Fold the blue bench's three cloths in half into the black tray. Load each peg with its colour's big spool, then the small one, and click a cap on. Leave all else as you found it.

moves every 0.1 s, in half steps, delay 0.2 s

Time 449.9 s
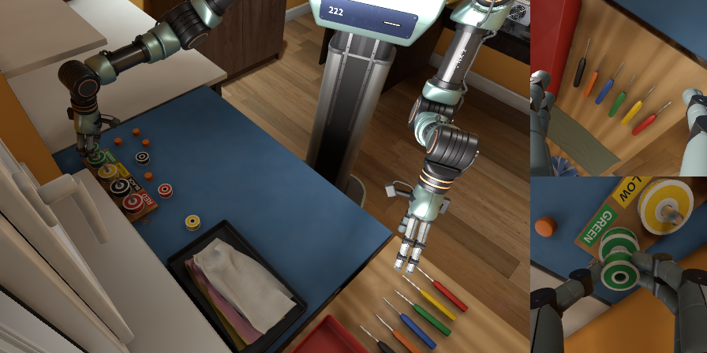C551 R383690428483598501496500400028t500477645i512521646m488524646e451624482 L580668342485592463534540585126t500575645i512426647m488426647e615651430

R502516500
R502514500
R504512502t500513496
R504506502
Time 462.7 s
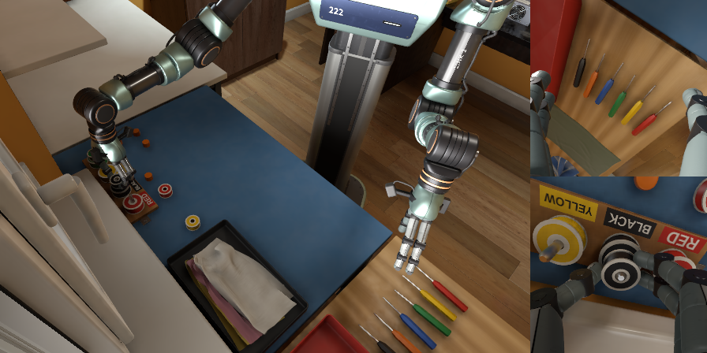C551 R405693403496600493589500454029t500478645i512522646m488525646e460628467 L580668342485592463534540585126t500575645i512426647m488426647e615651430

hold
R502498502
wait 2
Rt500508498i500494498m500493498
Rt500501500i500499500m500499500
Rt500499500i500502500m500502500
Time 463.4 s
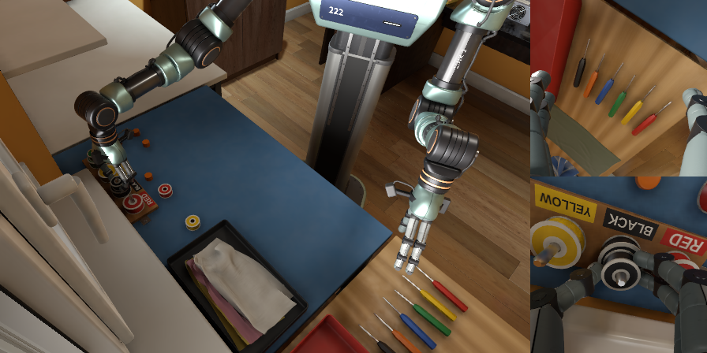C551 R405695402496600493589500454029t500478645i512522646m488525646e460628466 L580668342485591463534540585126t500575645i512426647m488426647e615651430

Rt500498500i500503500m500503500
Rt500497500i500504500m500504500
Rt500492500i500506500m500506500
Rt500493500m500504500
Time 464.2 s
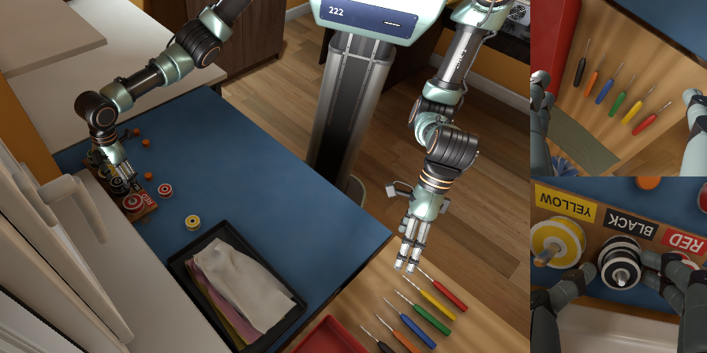C551 R405695403496600493589500454046t500468646i512530646m488531647e460628466 L580668342485592463534540585126t500575645i512426647m488426647e615651430

hold
R504494502t500499500i500502500m500501500
R504488502
R502480502
R502472500
R504468502
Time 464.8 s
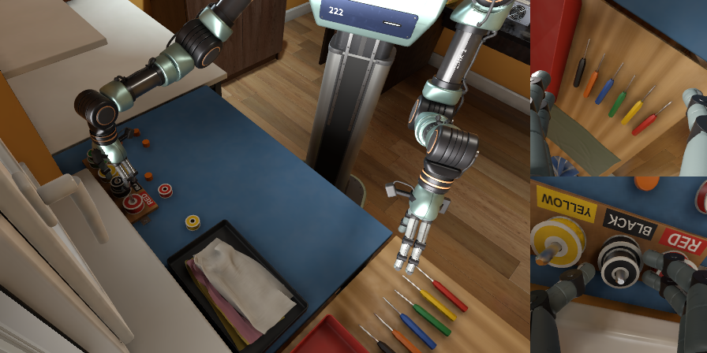C551 R405694403496600493589500454047t500467646i512532646m488532647e460628467 L580668342485592463534540585126t500575645i512426647m488426647e615651430

R510466505
R517470509
R527476510
R542488509
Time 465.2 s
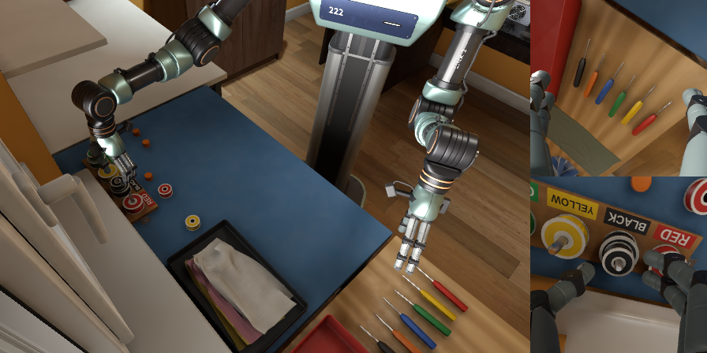C551 R406687403496600492589500453048t500467646i512532646m488532647e459628469 L580668342485592463534540585126t500575645i512426647m488426647e615651430

R554498507
R564504504
R568508502
R564512500
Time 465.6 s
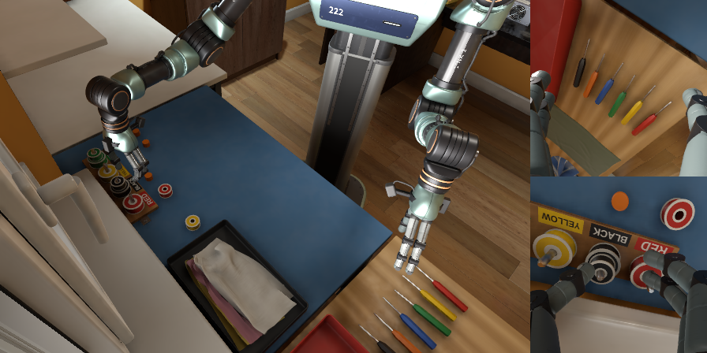C551 R415686405496600493589500453048t500467646i512532646m488532647e461632475 L580668342485592463534540585126t500575645i512426647m488426647e615651430

R556516497
R554524495
R552528495
R540522496
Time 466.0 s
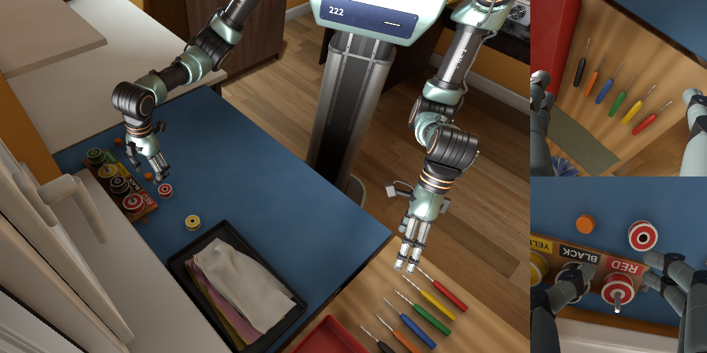C551 R428689404496600493589501453048t500467646i512532646m488532647e467638478 L580668342485592463534540585126t500575645i512426647m488426647e615651430

R524514497
R512506501
hold
hold
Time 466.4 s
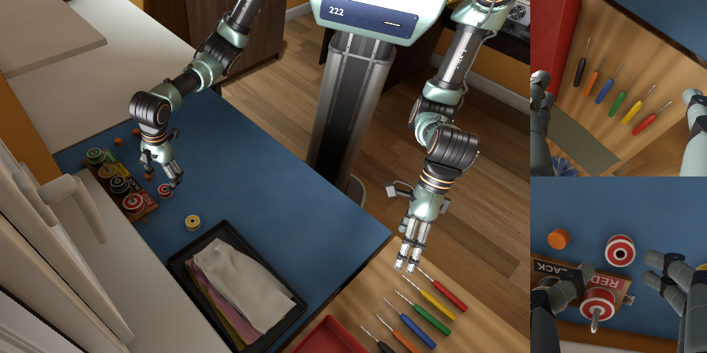C551 R435694403496600493589500454048t500467646i512532646m488532647e473642479 L580668342485592463534540585126t500575645i512426647m488426647e615651430

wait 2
R500500500
R500506500
R502514502
R502520502
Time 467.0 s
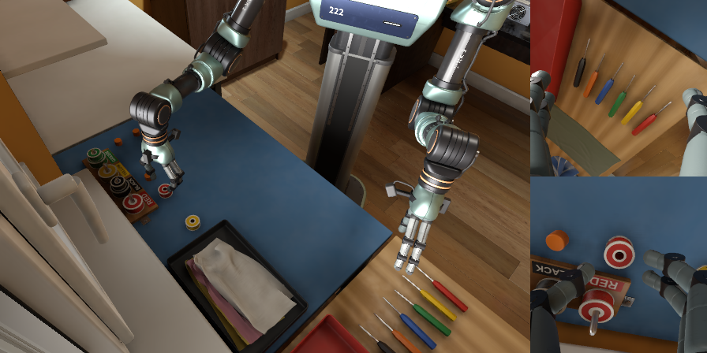C551 R435694403496600493589500454048t500467646i512532646m488532647e473642479 L580668342485591463534540585126t500575645i512426647m488426647e615651430

R502522502
R502522502
R502524502
R502522502
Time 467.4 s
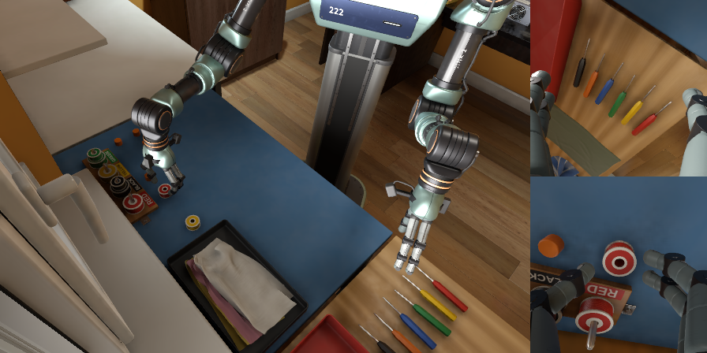C551 R435699403496600493589500453048t500467646i512532646m488532647e474643478 L580668342485592463534540585126t500575645i512426647m488426647e615651430

R502516502
R502508502
hold
hold
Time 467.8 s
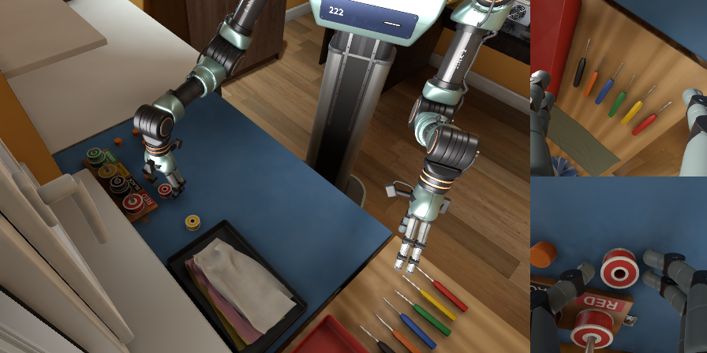C551 R435704404496600493589500454048t500467646i512532646m488532647e476643478 L580668342485592463534540585126t500575645i512426647m488426647e615651430

hold
Rt500506500i500495500m500495500
hold
Rm500495500
Rt500506500i500496500m500495500
Rt500506500i500496500m500495500
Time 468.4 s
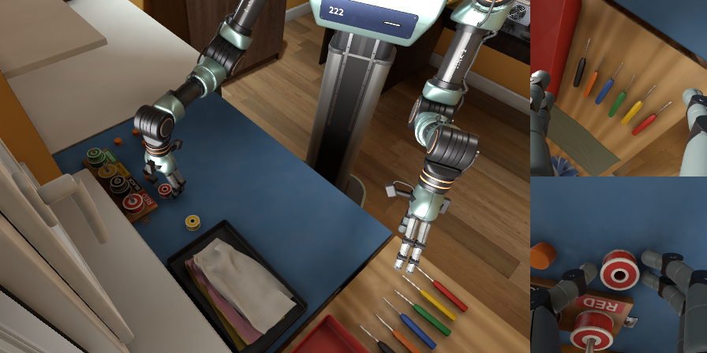C551 R435704404496600493589500454041t500471646i512529646m488529647e476643478 L580668342485592463534540585126t500575645i512426647m488426647e615651430

Rt500506500i500496500m500495500
Rt500501500i500496501m500499500
Ri500496500
Ri500495500m500500499
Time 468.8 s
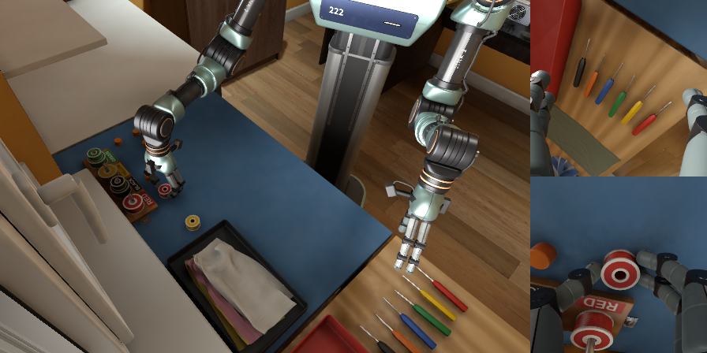C551 R435704404496600493589500454032t500476646i512525646m488525647e476643478 L580668342485591463534540585126t500575645i512426647m488426647e615651430

Rt500505498i500498499m500497499
Rt500512496i500494498m500492498
Rt500515495i500492497m500490497
Rt500513496
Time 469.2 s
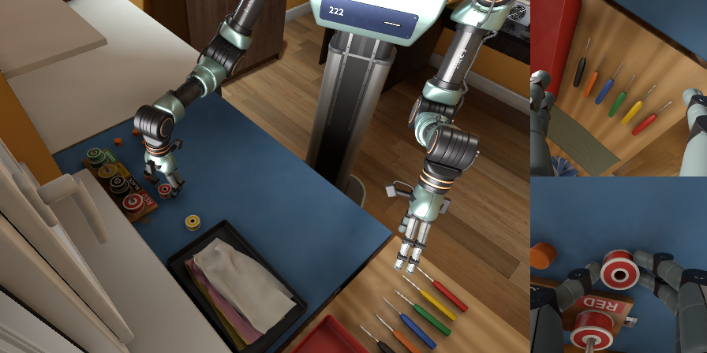C551 R435704404496600493589500454031t500475646i512522647m488525647e476643478 L580668342485592463534540585126t500575645i512426647m488426647e615651430

hold
Rm500490498
hold
hold
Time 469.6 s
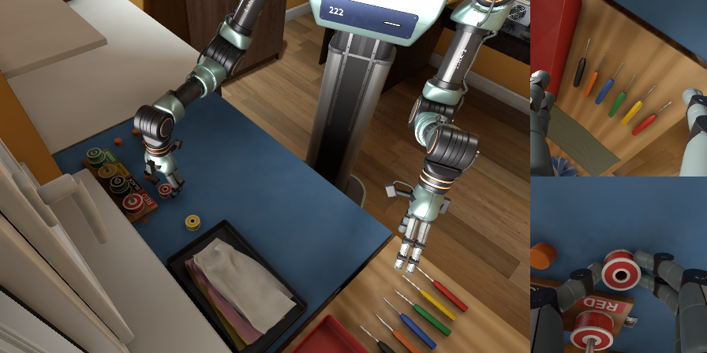C551 R435704404496600493589500454029t500478645i512522646m488525646e476643478 L580668342485592463534540585126t500575645i512426647m488426647e615651430

R502494502
R502486502
R500476502
R500466500
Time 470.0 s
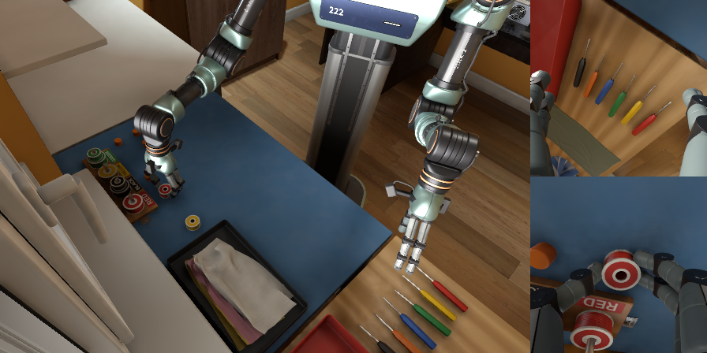C551 R435704404496600493589500454029t500478645i512522646m488525647e476643478 L580668342485592463534540585126t500575645i512426647m488426647e615651430

R500460500
R500460498
R492458494
R487454489
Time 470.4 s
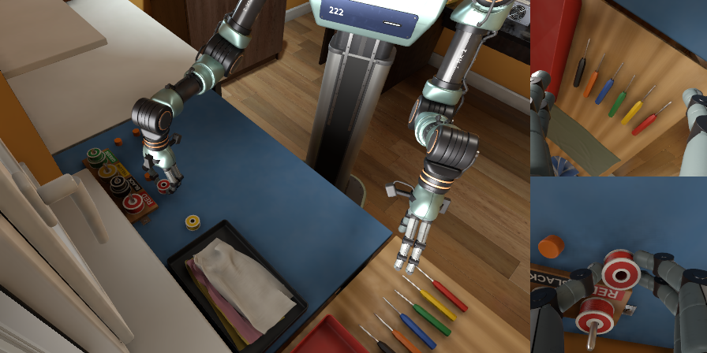C551 R435698404496600492589500454029t500478645i512522646m488525647e474643479 L580668342485592463534540585126t500575645i512426647m488426647e615651430

R479458485
R475464478
R469470476
R468476474
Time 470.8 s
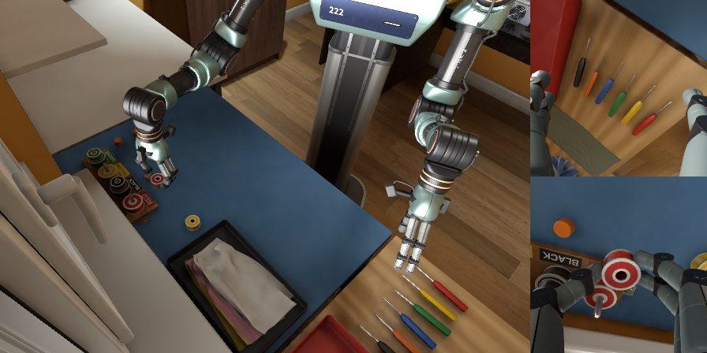C551 R432689401496600492589500454029t500478645i512522646m488525647e471640476 L580668342485591463534540585126t500575645i512426647m488426647e615651430

R464484474
R466492474
R465496478
R467496480
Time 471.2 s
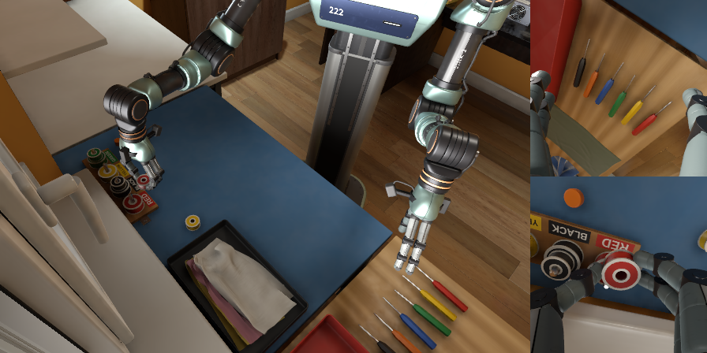C551 R425684395496600493589500454029t500478645i512522646m488525647e468635468 L580668342485591463534540585126t500575645i512426647m488426647e615651430

R477498485
R487502489i500491497m500489497
R494502494
R498500498
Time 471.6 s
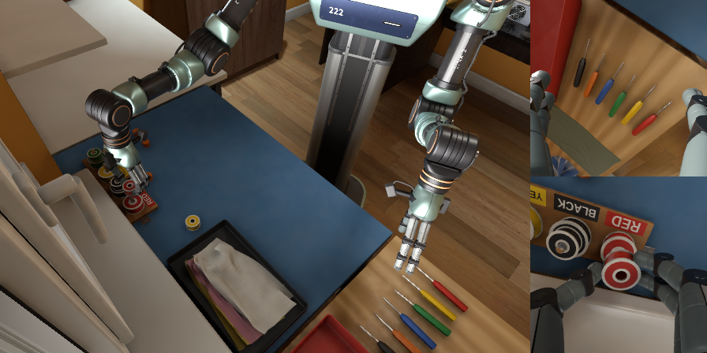C551 R418684391496600493589500453029t500478645i512522646m488525647e465630461 L580668342485591463534540585126t500575645i512426647m488426647e615651430

hold
hold
R502498502
hold
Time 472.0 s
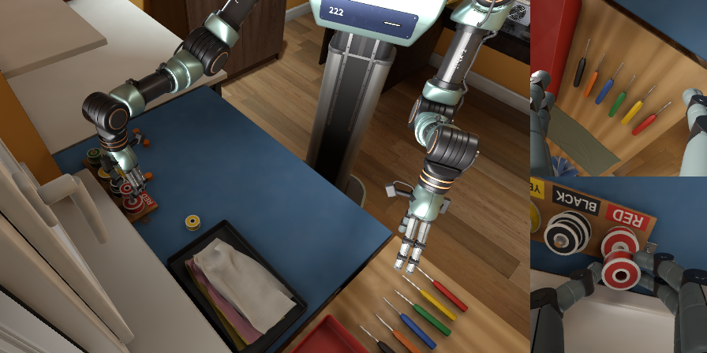C551 R417685390496600493589500454029t500477645i512522646m488525647e465629459 L580668342485591463534540585126t500575645i512426647m488426647e615651430

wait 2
R502500502
R502502502
R502504502
R502504502
R502504502
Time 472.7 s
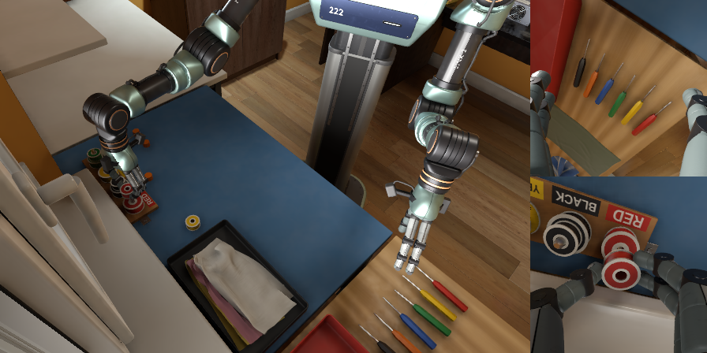C551 R417686390496600493589500454029t500477645i512522646m488525647e465629459 L580668342485592463534540585126t500575645i512426647m488426647e615651430

R502506502
R502506500
R502506500
R502504502
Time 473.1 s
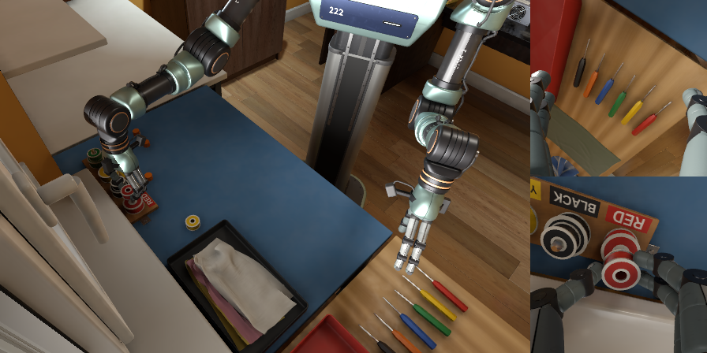C551 R417688390496600493589500454029t500477645i512522646m488525647e466629459 L580668342485591463534540585126t500575645i512426647m488426647e615651430

R502502502
hold
hold
hold
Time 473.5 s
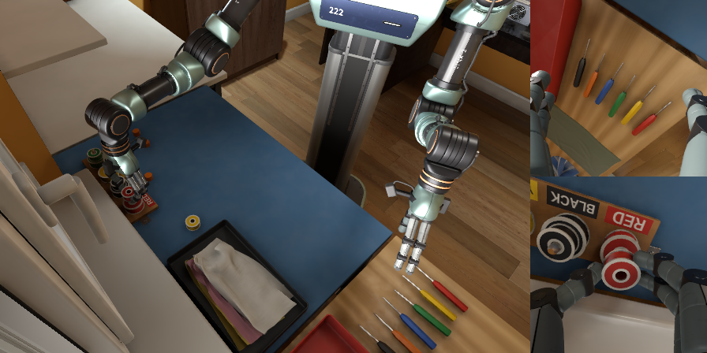C551 R417689390496600493589500454029t500477645i512522646m488525647e466629459 L580668342485591463534540585126t500575645i512426647m488426647e615651430

R502500502
R502504502
R502510502
R502514502
R502516502
R502516502
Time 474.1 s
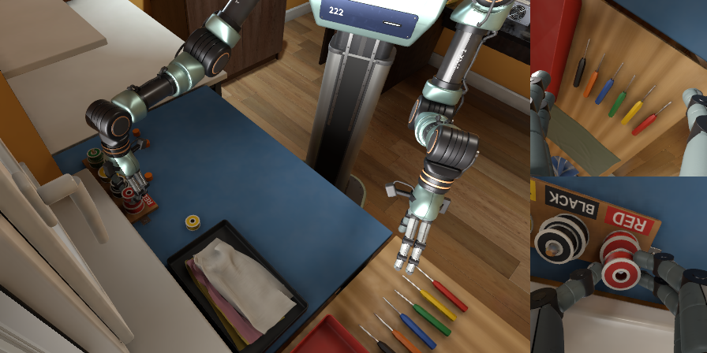C551 R417691390496600493589500453029t500477645i512522646m488525647e466629459 L580668342485592463534540585126t500575645i512426647m488426647e615651430

R502512500
R502506500
hold
R502498502
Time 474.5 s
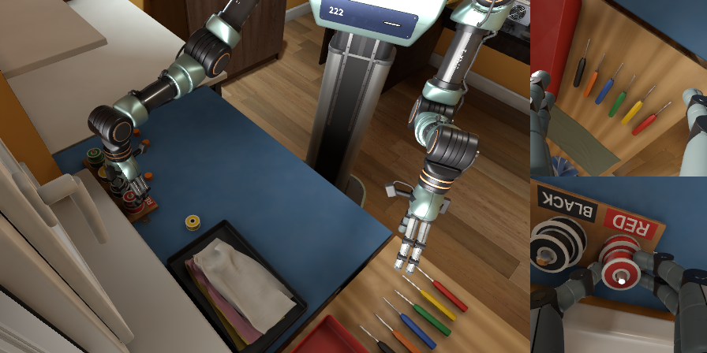C551 R417694390496600493589500454029t500477645i512522646m488525647e466629458 L580668342485592463534540585126t500575645i512426647m488426647e615651430

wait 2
R502498502t500506499i500495499m500494499
Rt500501500i500499500m500499500
Rt500499500i500502500m500502500
Rt500498500i500503500m500503500
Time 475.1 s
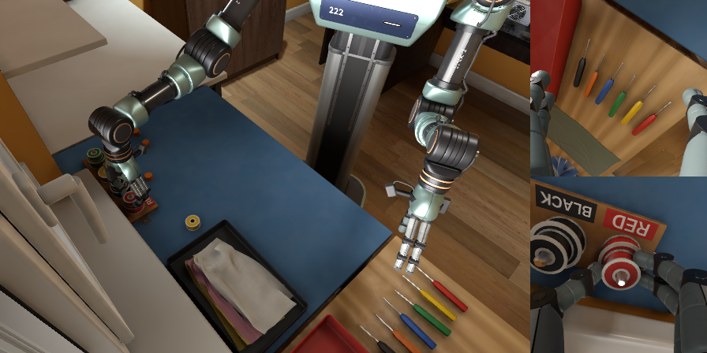C551 R417695390496600493589500454029t500477645i512522646m488525647e467629458 L580668342485592463534540585126t500575645i512426647m488426647e615651430

Rt500497500i500504500m500504500
Rt500492500i500507500m500507500
Rm500504500
Rt500495500m500502500
hold
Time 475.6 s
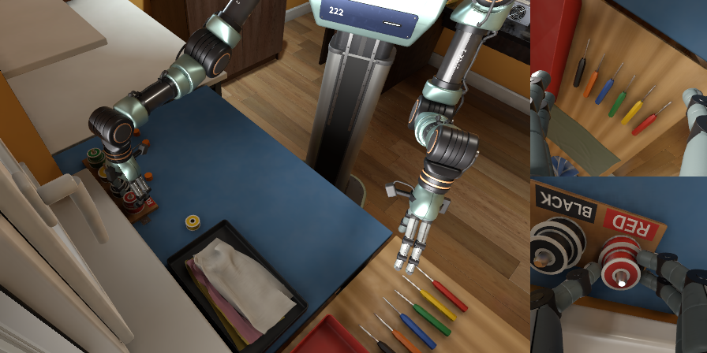C551 R417695390496600493589500454038t500473646i512527646m488529647e467629458 L580668342485592463534540585126t500575645i512426647m488426647e615651430

hold
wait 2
R502492500
R502488500
R502478502
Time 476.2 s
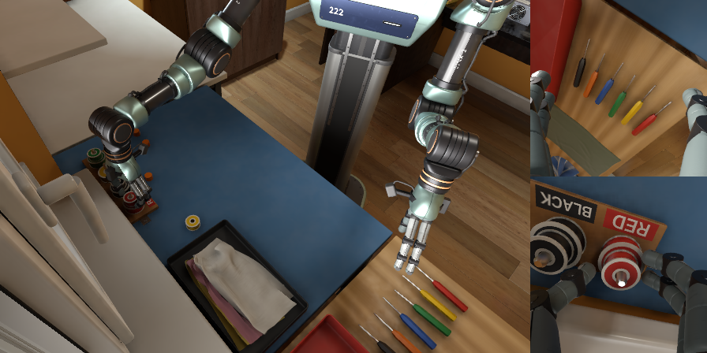C551 R417695390496600493589500454046t500468646i512531646m488531647e467629458 L580668342485592463534540585126t500575645i512426647m488426647e615651430

R504470502
R508462502
R514462501
R524470497500498500500
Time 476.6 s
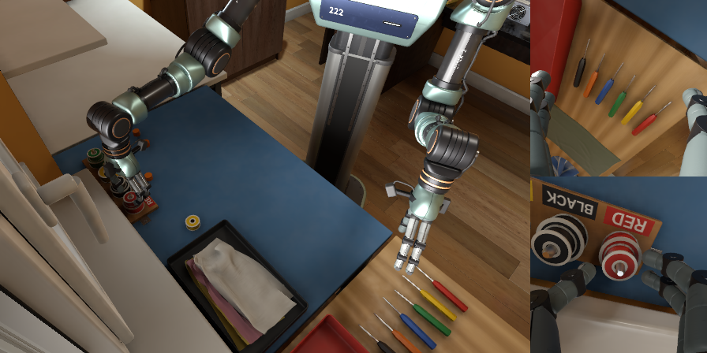C551 R417690389496600492589500454046t500468646i512531646m488531647e466629459 L580668342485592463534540585126t500575645i512426647m488426647e615651430

R534482494500496500500
R547494489500492500500
R559500484500486500500
R569502480500482500500
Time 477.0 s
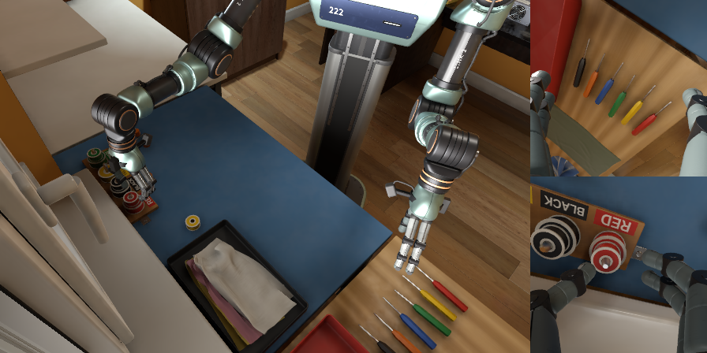C551 R422685389496600492589500455046t500468646i512531646m488531647e468631460 L580668342485592463534540585126t500575645i512426647m488426647e615651430

R571504478500480500500
R571506478500482500500
R565508482500484500500
R563512482500486498500
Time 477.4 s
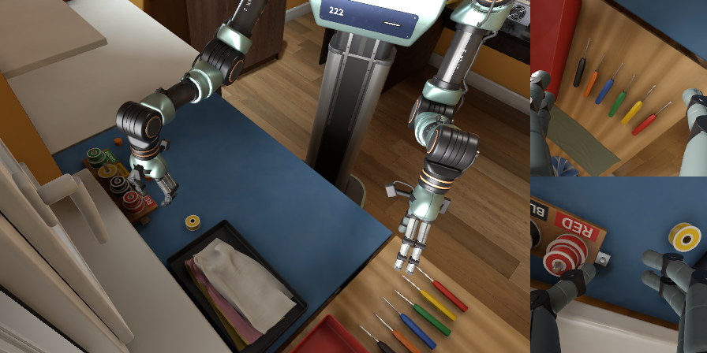C551 R437686384497600492595500468046t500468646i512531646m488531647e475636459 L580668342485592463534540585126t500575645i512426647m488426647e615651430

R559516482500486498500
R561520482500486500500
R557520484500488500500
R543516489500492500500
